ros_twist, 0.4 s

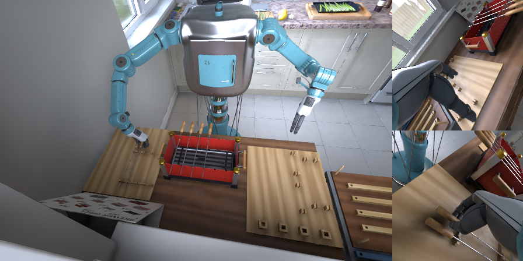R 469 -399 43, -3 -26 -97, 7 96 -26, 10, tips 15 33 124, 21 58 125, 5 59 125. L 382 401 218, 0 0 -100, -91 42 0, 96, tips 15 13 123, 21 -104 125, 4 -106 125. Base. Camera 1058 88 921, -63 -16 -76, -16 98 -8

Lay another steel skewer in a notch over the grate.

right_twist: {linear: {x: 0.000, y: 0.001, z: 0.201}, angular: {x: 0.00, y: -0.02, z: 0.00}}
right_gripper: {position: 0.000}
right_thumb: {thumb_x: 0.000, thumb_y: 0.000, thumb_z: 0.000}
right_index: {index_x: 0.000, index_y: 0.000, index_z: 0.000}
right_middle: {middle_x: 0.000, middle_y: 0.000, middle_z: 0.000}
left_twist: {linear: {x: 0.000, y: 0.000, z: 0.000}, angular: {x: 0.00, y: 0.00, z: 0.00}}
left_gripper: {position: 0.096}
left_thumb: {thumb_x: 0.000, thumb_y: 0.000, thumb_z: 0.000}
left_index: {index_x: 0.000, index_y: 0.000, index_z: 0.000}
left_middle: {middle_x: 0.000, middle_y: 0.000, middle_z: 0.000}
cmd_vel: {linear: {x: 0.000, y: 0.000}, angular: {z: 0.000}}
